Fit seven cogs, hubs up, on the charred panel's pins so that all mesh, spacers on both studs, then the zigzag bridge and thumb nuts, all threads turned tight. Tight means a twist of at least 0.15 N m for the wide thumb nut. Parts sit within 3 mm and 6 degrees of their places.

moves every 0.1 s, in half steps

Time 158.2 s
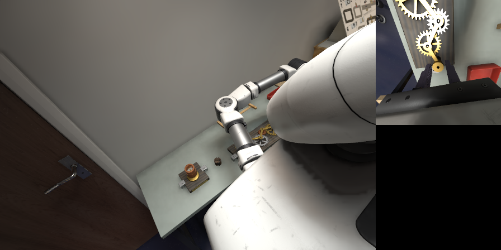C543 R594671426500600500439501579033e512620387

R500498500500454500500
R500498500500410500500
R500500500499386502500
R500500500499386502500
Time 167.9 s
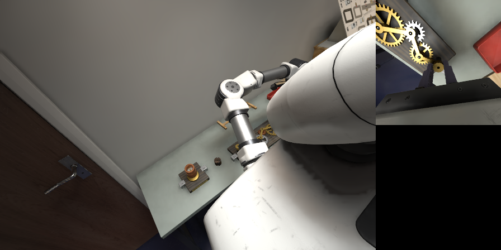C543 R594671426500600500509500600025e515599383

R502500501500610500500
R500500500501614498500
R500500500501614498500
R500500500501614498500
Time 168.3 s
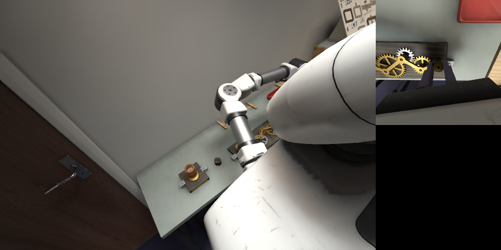C543 R594671426500600500577500564024e513603384

R500500500500614500500
R500500500500614500500
R500500500501614498500
R500500500501614498500
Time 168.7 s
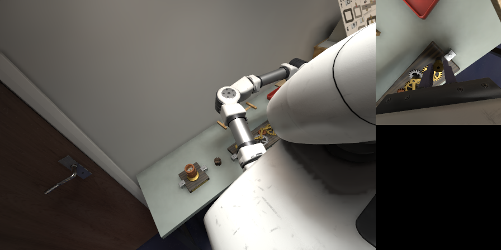C543 R594671426500600500599500490024e513607385

R498500499498614499500
R498500499498614499500
R498500499500612500500
R498500499501612498500
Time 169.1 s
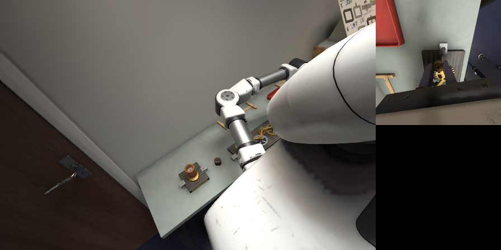C543 R594671426500600500562500422024e512611386

R497500500500614500500
R497500500500614500500
R497500500500614500500
R497500500500614500500
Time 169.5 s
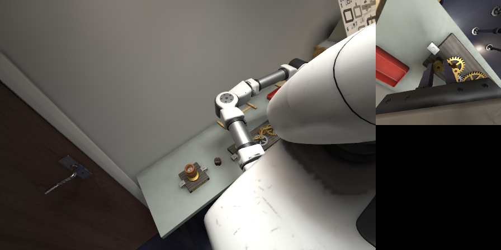C543 R594671426500600500487500401024e512614386

R499500502500614500500
R499500502500612500500
R498500503500612500500
R498500503501614498500
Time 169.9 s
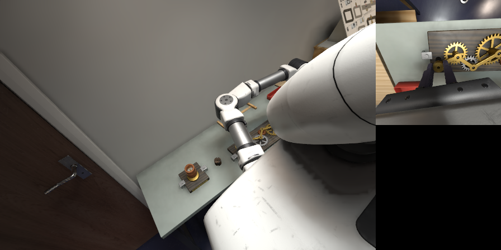C543 R594671425500600499420500439024e512616386

R498502503501614498500
R498502503503614500500
R500500503503614500500
R500500503501614498500
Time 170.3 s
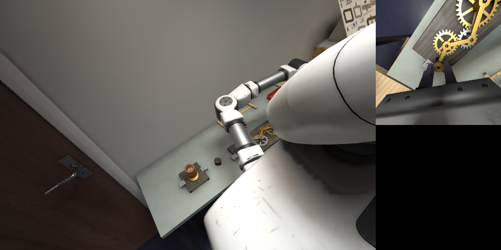C543 R594671425500600500401500515024e512618387

R500500503501612498500
R500500503501606498510
R500500503501576498509
R500500503501540498500
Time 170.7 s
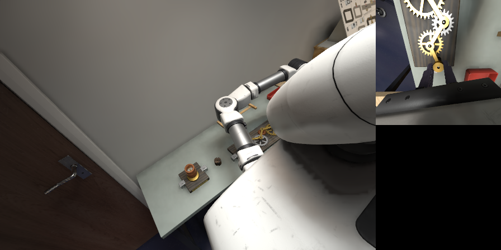C543 R594671425500600499434500575024e512620387

hold
hold
R501500498500500500500
hold
hold
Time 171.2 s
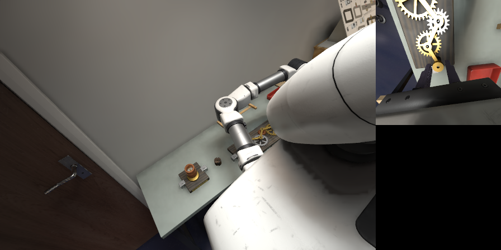C543 R594671426500600500439500579033e512620387

hold
R500500500500454500500
R500500500500410500500
R500500500499386502500
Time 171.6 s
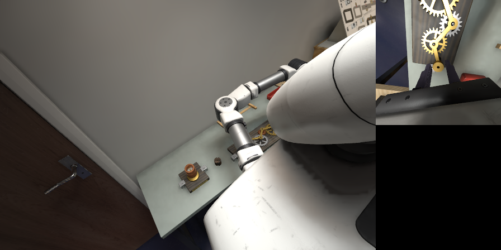C543 R594671426500600500413500549033e511619387

R500500500499384502500
R502500501500384500500e500498500
R500500500500384500500
R500502500500384500500
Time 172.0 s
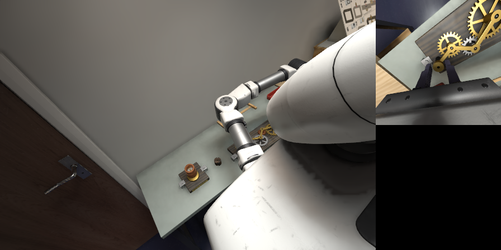C543 R594671426500600500404500470033e512618387

R500500500500384500500
R500500500499384502500
R500500500499384502500
R500500500500384500500
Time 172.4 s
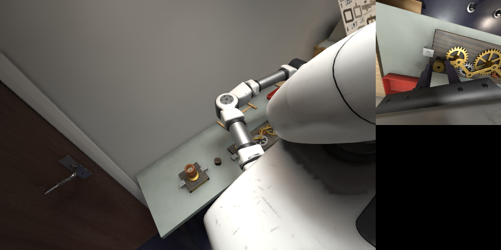C543 R594671426500600500456500410033e512616386

R500500500500384500500
R500500500500384500500
R500500500500384500500
R500498500500384500500
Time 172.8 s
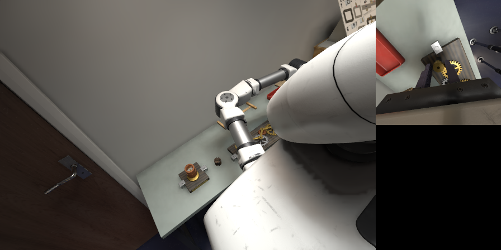C543 R594671426500600500535500406033e512613386

R500500500500384500500
R500500500500386500500
R500500500500386500500
R500500500499384502500
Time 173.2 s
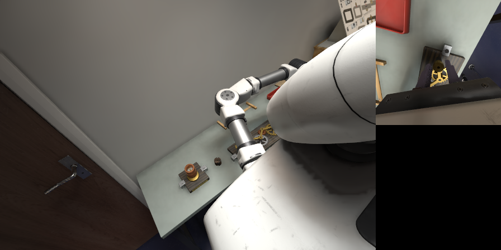C543 R594671426500600500592500461033e512610385

R500500500499384502500
R500500500500384500500
R500500500500384500500
R500500500500384500500
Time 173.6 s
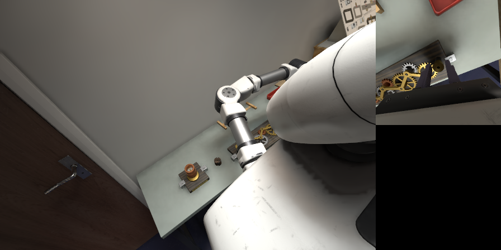C543 R594671426500600500592500540033e513606384

R500500500500384500500
R498500499499384502500
R499500502499384502500
R502500501499384502500
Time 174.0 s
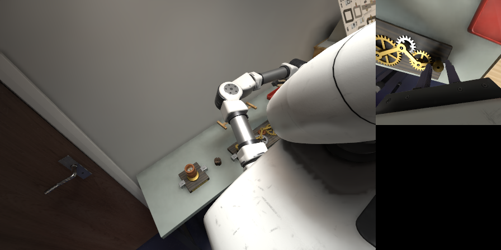C543 R594672426500600500534500594033e514601383

R500500500500392500467
R501498498500436500500
R500500500500490500500
R502500501500550500500
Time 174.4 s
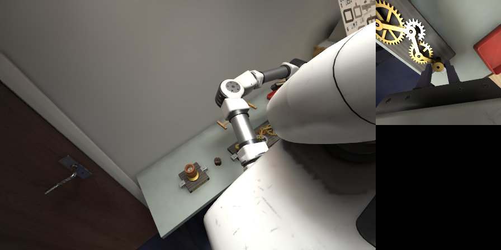C543 R594671426500600500502500600026e515598383

R500500500500592500500
R500500500501614498500
R500500500501618498500
R500500500501618498500
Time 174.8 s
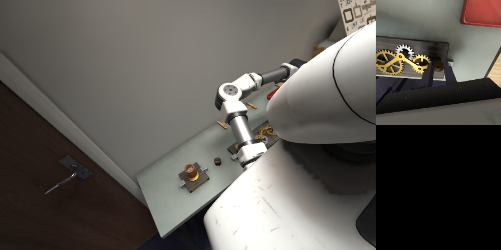C543 R594672425500600500572500570025e514603384

R502500501501618498500
R502500501501618498500
R502500501501618498500
R502500501500618497500
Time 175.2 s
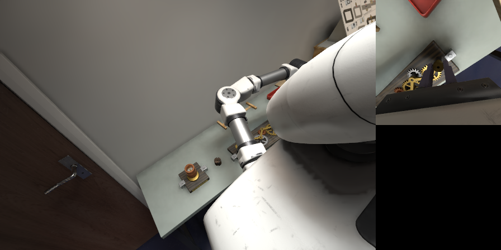C543 R594672425499600500600501494025e513607385

R502500501500618497500
R502500501500618497500
R502500501501618498500
R502500501501618498500
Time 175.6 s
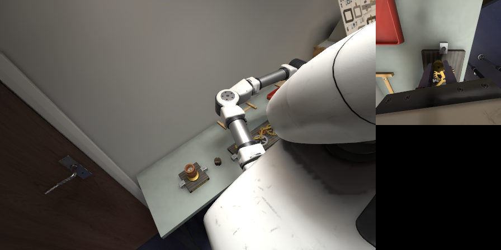C543 R594672425499600500563500423025e512611386

R502500501500618497500
R502500501500618497500
R502500501500618497500
R503500500501618498500
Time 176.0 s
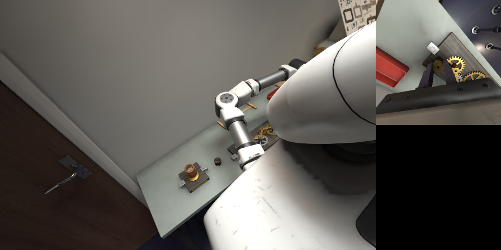C543 R594672426500600500486500401025e512614386

R503500500501618498500
R503500500500618500500
R503500500500618500500
R503500500500618497500
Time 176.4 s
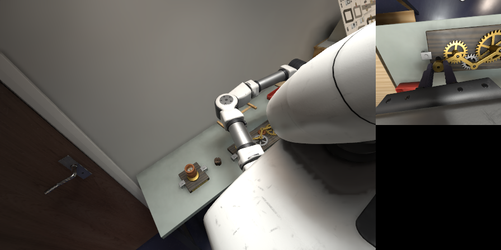C543 R594672426500600500418500443025e512616386

R503500500500618497500
R503500500501618498500
R503500500501614498500
R503500500500592500500
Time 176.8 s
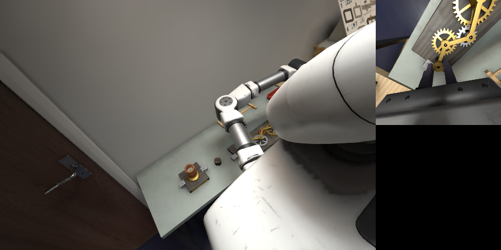C543 R594672426500600500402500519025e512618387

R503500500500568500500
R503500500500550500500
R501500498501542498500
R501500498500526497500
